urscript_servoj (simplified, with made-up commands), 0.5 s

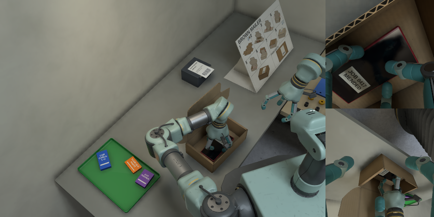R joints 96 59 -89 119 -104 90 83, 433 -208 189, 5 34 -94, -66 72 22, 88, tips 0 -52 147, 45 26 147, -45 26 146. L joints 73 17 -87 98 -144 118 159, 447 44 24, -6 9 -99, -47 88 10, 49, tips 0 18 139, 40 -11 145, -38 -6 145. Torso joints 344. Base. Camera -225 387 1208, 62 -12 -77, -28 -96 -8
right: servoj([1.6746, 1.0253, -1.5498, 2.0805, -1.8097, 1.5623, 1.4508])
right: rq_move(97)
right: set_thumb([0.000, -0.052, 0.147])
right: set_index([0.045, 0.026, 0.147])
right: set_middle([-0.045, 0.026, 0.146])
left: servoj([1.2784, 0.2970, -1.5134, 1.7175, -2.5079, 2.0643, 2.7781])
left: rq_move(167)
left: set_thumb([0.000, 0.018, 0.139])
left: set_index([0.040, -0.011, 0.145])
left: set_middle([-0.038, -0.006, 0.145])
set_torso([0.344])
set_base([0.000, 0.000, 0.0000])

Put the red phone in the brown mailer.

right: rq_move(96)
right: set_index([0.045, 0.026, 0.146])
right: set_middle([-0.045, 0.027, 0.146])
left: servoj([1.2789, 0.2961, -1.5148, 1.7183, -2.5104, 2.0644, 2.7799])
left: rq_move(82)
left: set_thumb([0.000, 0.054, 0.147])
left: set_index([0.052, -0.025, 0.146])
left: set_middle([-0.053, -0.026, 0.146])
set_base([0.000, 0.000, 0.0001])
